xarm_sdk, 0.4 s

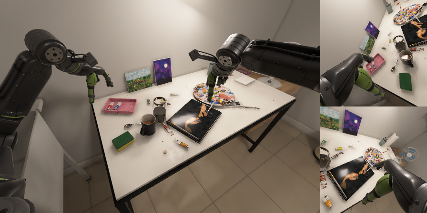R 612 -43 280, 0 0 -100, 100 0 0, 96, tips 15 -12 123, 24 105 124, 6 106 125, -10 40 67, -22 39 60. L 455 371 296, 0 0 -100, -100 0 0, 96, tips 15 12 123, 24 -105 124, 6 -106 125, -10 -40 71, -22 -38 70. Camera 104 26 593, 73 21 -65, 28 -96 0
right.set_servo_cartesian([612.1, -43.0, 279.7, -179.9, 0.1, 90.0])
right.set_gripper_position(850)
right.move_thumb(15.0, -12.3, 123.0)
right.move_index(23.7, 105.4, 124.4)
right.move_middle(6.0, 106.3, 125.3)
right.move_ring(-10.2, 40.5, 66.7)
right.move_little(-21.6, 39.2, 59.8)
left.set_servo_cartesian([454.9, 371.5, 295.7, 179.9, -0.1, -89.9])
left.set_gripper_position(850)
left.move_thumb(15.0, 12.2, 123.0)
left.move_index(23.8, -105.4, 124.4)
left.move_middle(5.9, -106.2, 125.3)
left.move_ring(-10.2, -40.3, 71.5)
left.move_little(-21.8, -38.1, 69.9)

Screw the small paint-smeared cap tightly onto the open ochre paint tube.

right.set_servo_cartesian([604.6, -37.3, 272.0, -179.8, 0.2, 91.0])
right.set_gripper_position(710)
right.move_thumb(15.0, -0.3, 124.0)
right.move_index(23.7, 90.2, 125.4)
right.move_middle(6.0, 94.3, 125.3)
right.move_ring(-10.2, 40.5, 66.4)
right.move_little(-21.1, 39.0, 59.7)
left.set_servo_cartesian([454.4, 369.4, 291.3, 179.8, -0.2, -90.7])
left.set_gripper_position(710)
left.move_thumb(15.0, 0.3, 124.0)
left.move_index(23.9, -90.4, 125.4)
left.move_middle(5.9, -94.2, 125.3)
left.move_ring(-10.0, -40.0, 66.5)
left.move_little(-21.5, -39.2, 59.9)
